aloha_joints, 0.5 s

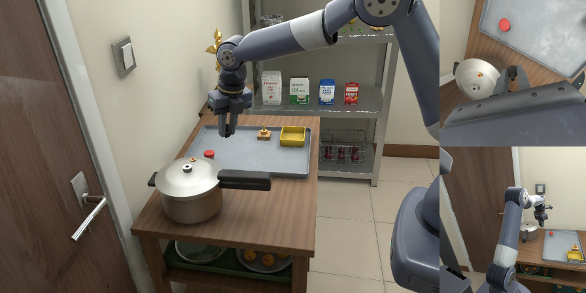R joints -2 39 67 0 63 -147, 626 24 1020, 19 1 -98, -50 -86 -11, 21. Torso joints 505. Base. Camera 167 746 1486, 48 -71 -52, -86 -51 -10
[-0.041, 0.684, 1.166, 0.000, 1.094, -2.560, 0.19, 0.505, 0.000, 0.000, 0.000]

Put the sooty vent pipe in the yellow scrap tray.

[0.180, 0.604, 1.400, 0.001, 0.854, -2.560, 0.00, 0.505, 0.000, 0.000, 0.000]
